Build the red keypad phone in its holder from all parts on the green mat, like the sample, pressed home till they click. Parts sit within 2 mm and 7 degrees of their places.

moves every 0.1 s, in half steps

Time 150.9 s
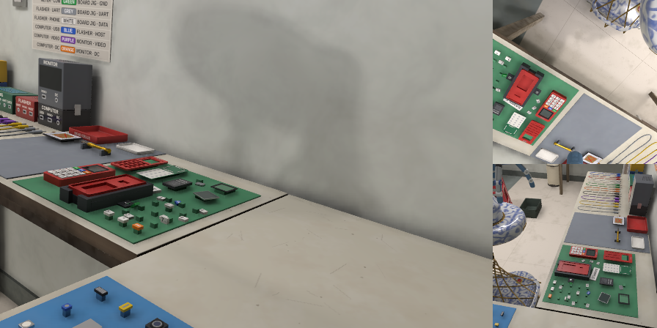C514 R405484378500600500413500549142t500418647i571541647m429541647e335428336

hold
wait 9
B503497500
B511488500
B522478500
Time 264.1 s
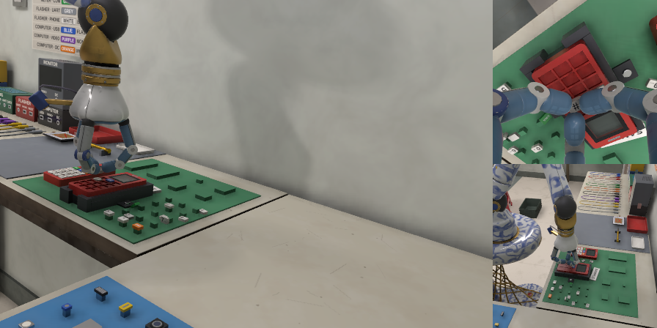C514 R443554414501600501511499599009t500488633i511507632m488506632e380439407

R497512462498494501500
R498510479
R499506492
hold
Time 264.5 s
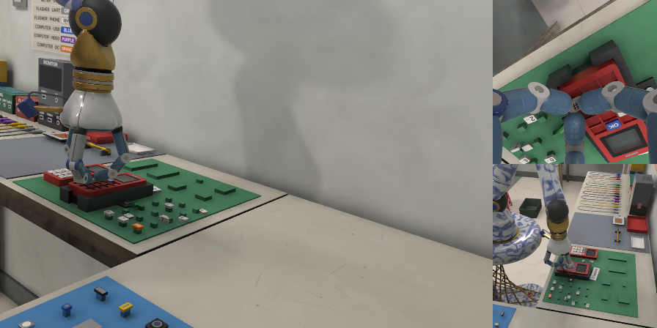C514 R443556408501600500509500600009t500488633i511507632m488506632e382438405

hold
hold
R502508499498500501500
R502516499
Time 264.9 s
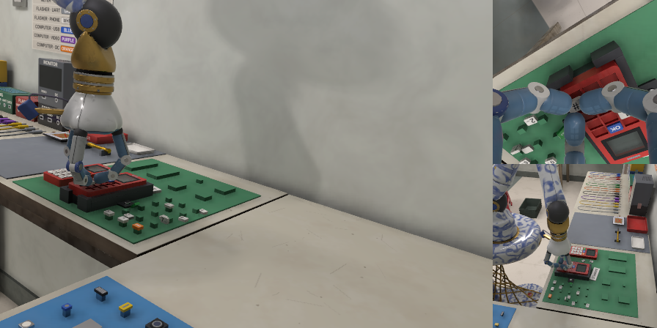C514 R443557408501600499509501600009t500488633i511507632m488506632e383439406

R502514499
R502510499
R500506500
R500504500t500507495i491494493m510495493
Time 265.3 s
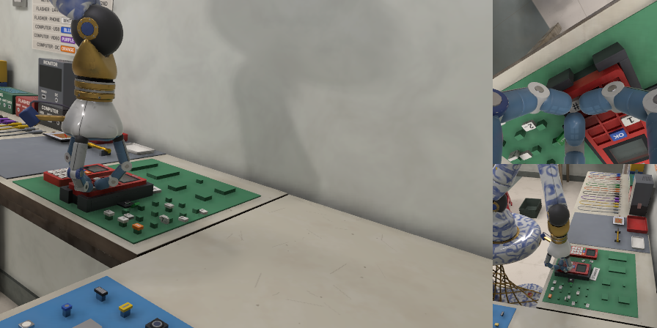C514 R443559408501600499509501600009t500488633i511507632m488506632e384440407

R500502500t500502499i497498498m503498498
Rt500499500i501500500m499500500
Rt500498500i501501500m499501500
Ri502501500m498501500
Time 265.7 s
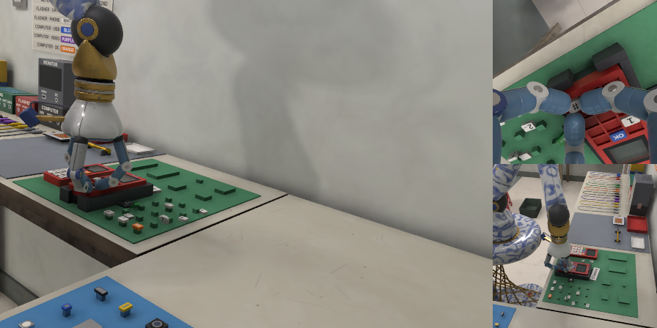C514 R443560408501600499509501600011t500487633i512507632m488507632e384440407

hold
Rt500499500i501500500m500500501
R500496500t500499500m501500500
R500494500t500503500i498499500m502499500
R500492500t500505500i496498500m505498500
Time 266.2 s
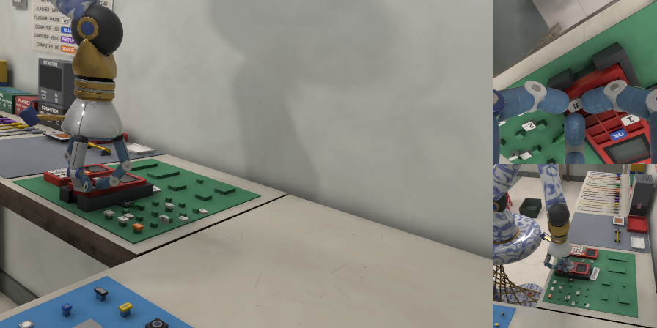C514 R443559408501600499509501600012t500486633i513507632m488507633e384440407

Rt500505500i496498500
Rt500505500i496498500m505497500
Rt500505500i496498500m505497500
Rt500505500i496498500m505497500
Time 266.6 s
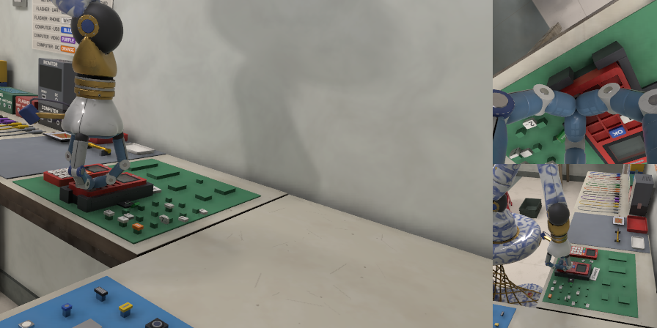C514 R443558408501600499509501600001t500493633i508505633m493505633e384440407

R498502501i496497500
R498504501t500503498i498498498m503498497
R500508500t500506496i494496495m507495494
R500512500t500509493i490494491m512493490
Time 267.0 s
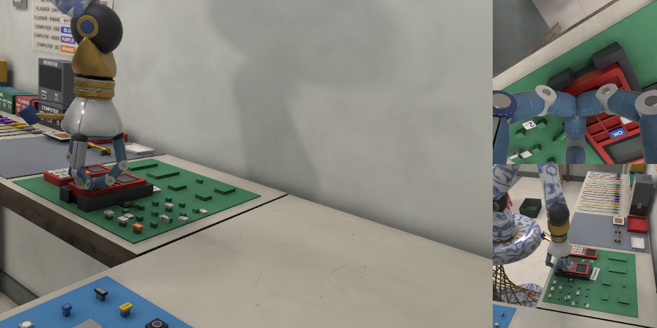C514 R443559408501600499509501600000t500494633i507504633m493505633e384440407

R500512500t500511492i487492489m515491488
hold
hold
R498498501
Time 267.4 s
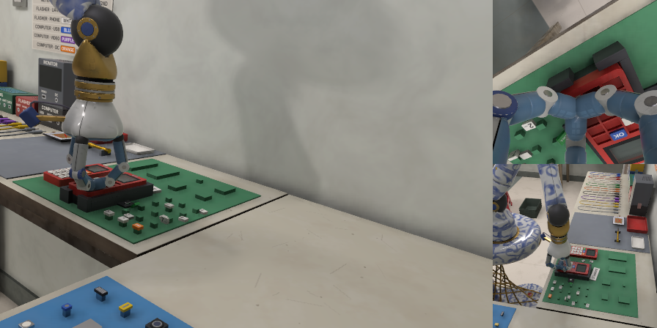C514 R443559408501600499509501600000t500495632i506504632m494504632e384440407

R500488500m513491490
R510484502t500505496i493495494m508494493
R524486505500502500500t500495499i502500498m498500497
R544492507t500489501i508504501m492504500e518516521
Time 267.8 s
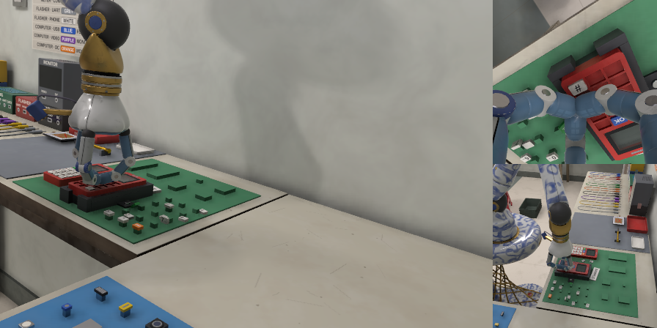C514 R447556409501600499510501600000t500492631i507504631m493504632e384440407

R560496509t500489501i508505501m491505500e531526528
R577498513500502500500e548534530
R589500514502504499500t500497500e557540528
R596502516501506497500e563544525
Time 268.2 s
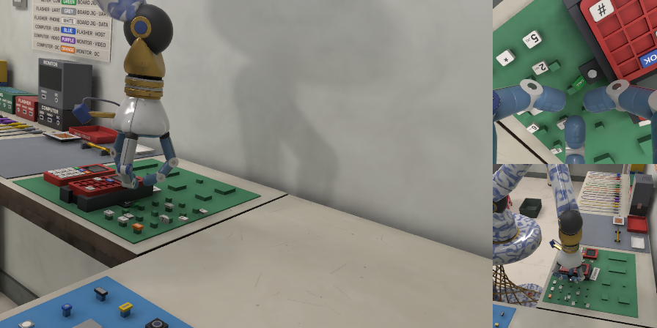C514 R464556412500600499512501599018t500483633i514508633m485509632e394447413

R596504516e565546520
R591506513502504499500
R582506513502504499500
R570506511501504497500
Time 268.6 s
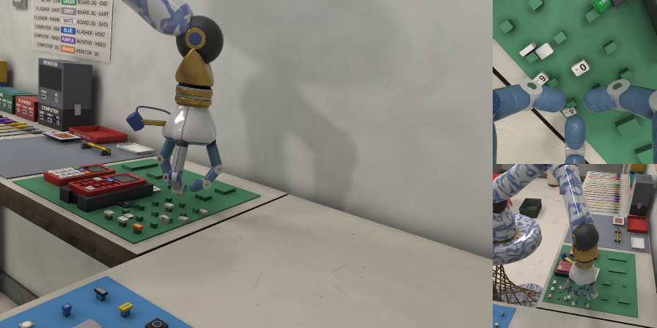C514 R482557415500600498515501599018t500483633i515509633m485509633e408458417

R557506511
R537506506
R523506503
hold
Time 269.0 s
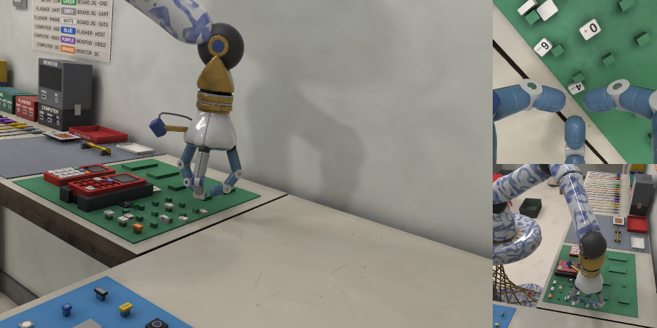C514 R490559416501600499515501599018t500483633i515509633m485509633e414463417

hold
R500498500
hold
R500502500
R500512500
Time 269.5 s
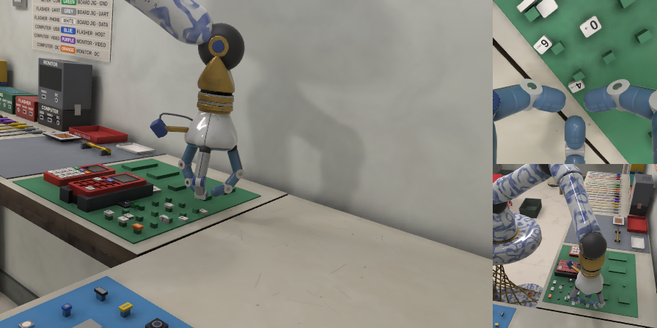C514 R490559416501600499515501599018t500483633i515509633m485509633e415463417

R498524501
R500528500
R500526500501502497500
R498520501
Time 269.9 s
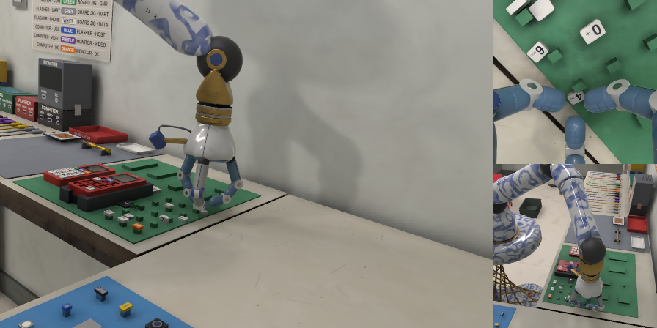C514 R490564416502600499516501599018t500483633i515509633m485509633e416465417

R498512501e499508507
hold
R500502500
hold
Rt500505500i496497500m504497500
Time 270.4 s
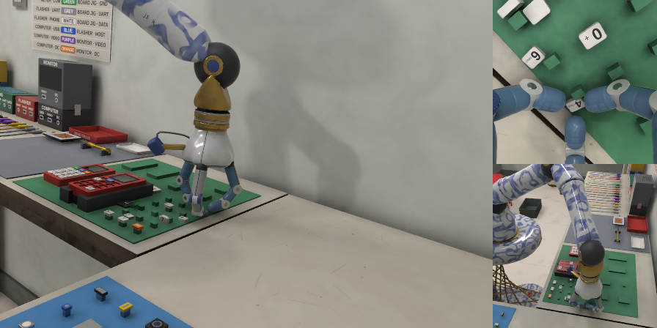C514 R490566416502600499516500599018t500483633i515509633m485509633e416466418

hold
Rt500505500i496497500m504497500
Rt500501499i498499499m501499499
Rt500503498i494496496m505497497
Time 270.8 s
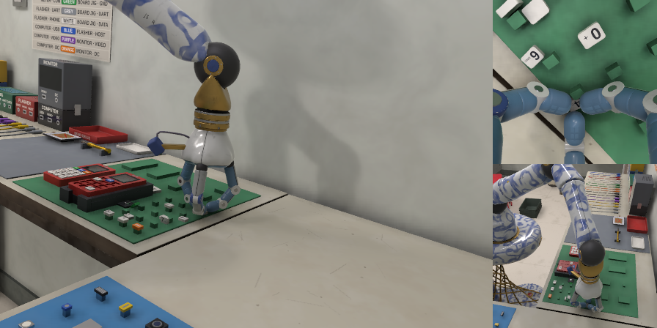C514 R490566417502600499516500599009t500488633i511507633m489506632e416466418

Rt500507496i490494493m509495494
Rt500509495i488493491m512494492
R500500500i491495493
Rt500497502i503502503m498502503
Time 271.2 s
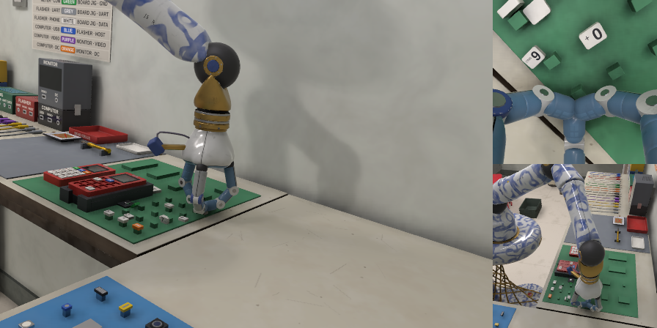C514 R490566416502600499516500599000t500492630i506504629m494503630e416466418

Rt500497503
hold
Ri502501502
hold
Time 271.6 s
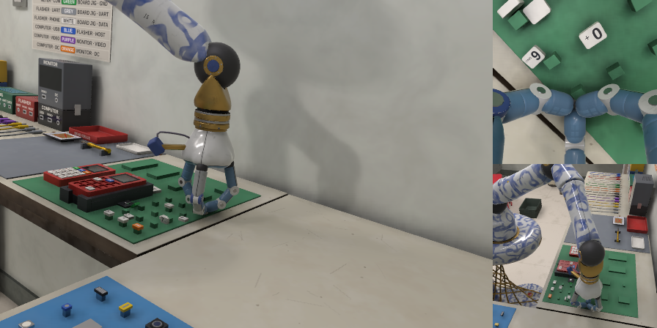C514 R490566416502600499516500599004t500490633i508505632m492505632e416466418

hold
R500498500i502500501
R500496500t500497500i505501501m497502500
R500494500t500493500i508504501m494504500
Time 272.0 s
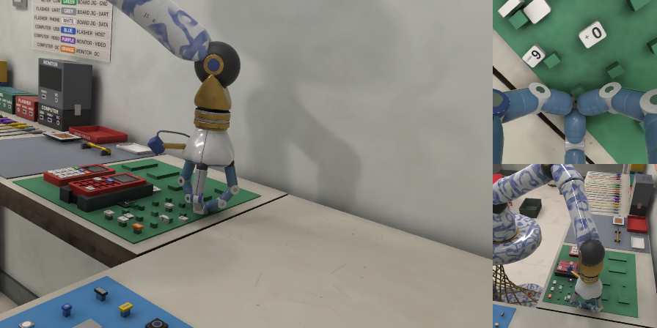C514 R490565416502600499516500599007t500488633i511506633m490506632e416466418

R500492500t500494500i506503500
R500488500i503502500
R500484500
R500480500
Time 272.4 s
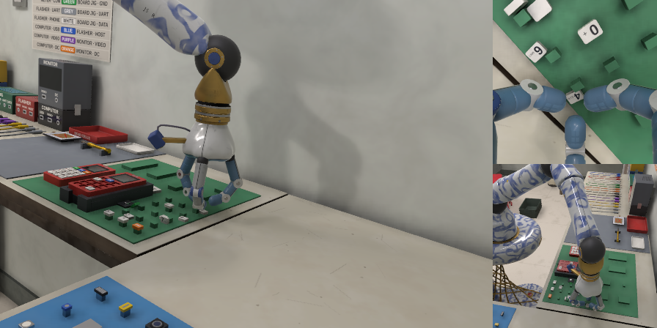C514 R490563417502600499516500599018t500483633i515508633m486509632e415465418

R499476498
R499478498
R500482500
hold
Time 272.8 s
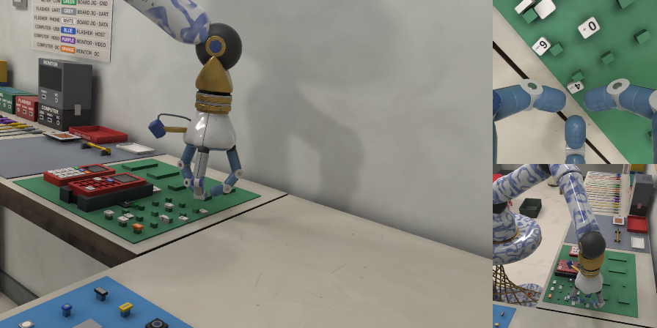C514 R490558416503600499516500599018t500483633i515508633m486509632e414463417

R500496500
hold
hold
R500514500497500508500
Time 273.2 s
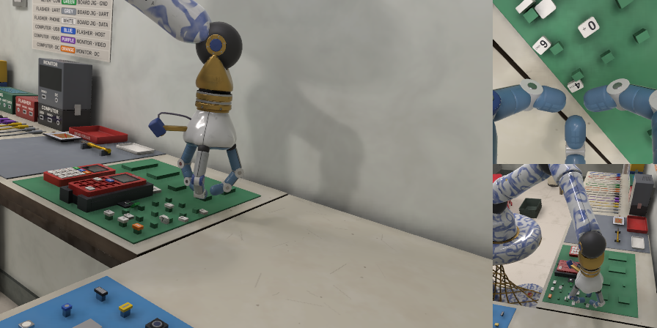C514 R490558416502600499516501599018t500483633i515508633m486509632e414463417

R502528499494500516500
R504532500494500516500
R502528499497500512500
R500520500499500507500
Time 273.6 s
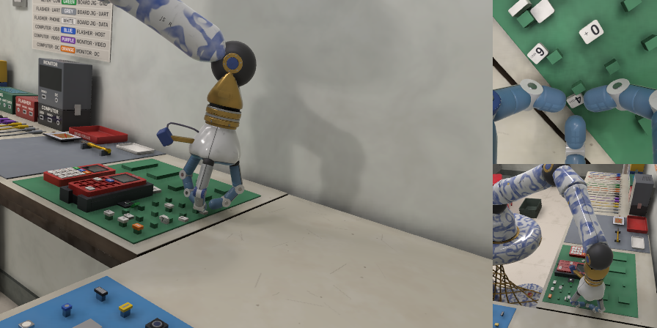C514 R490565416491599495516506599018t500483633i515508633m486509632e420470418

R500512500
R500504500
hold
R500500500
Rt500503500i497499500m502498500
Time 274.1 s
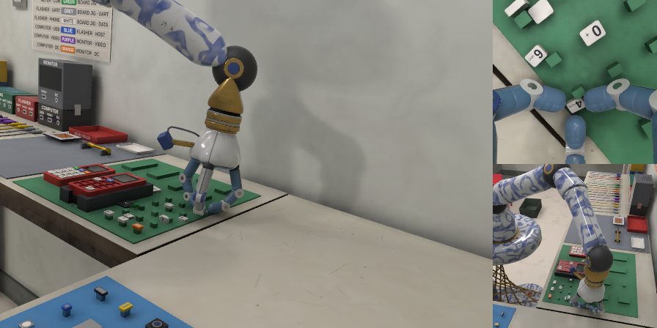C514 R490566416491599495516506599018t500483633i515508633m486509632e421471418

R500500500t500505500i495498500m504497500
R500502500t500505500
Rt500502500i498499500m502499500
Rt500502498i496497497m503498498
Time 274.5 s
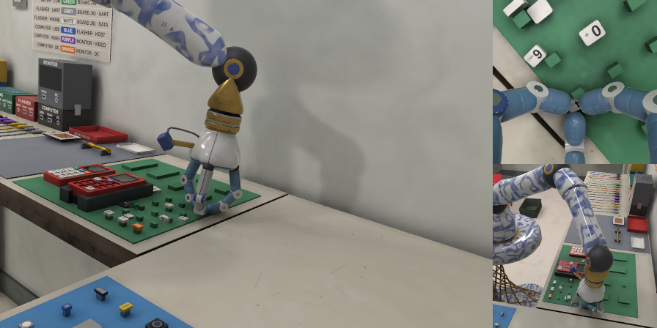C514 R490566416491599495516506599010t500487633i511507633m489507633e421471418

Rt500505496i493495494m507496495
Rt500508494i489493491m511494491
Rm511494492
Rt500508495
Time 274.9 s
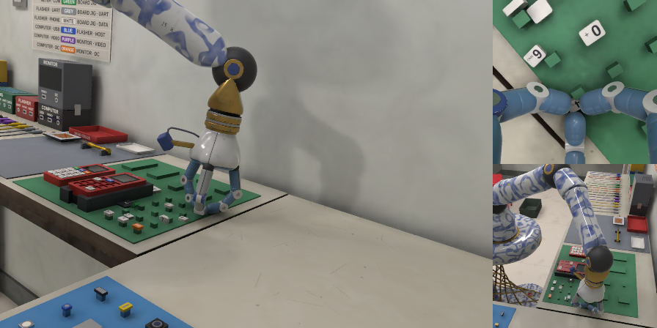C514 R490566416491599495516506599010t500488632i511507633m489507632e421471418

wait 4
R499500498
hold
hold
R497490499t500509494i487492490m512493490
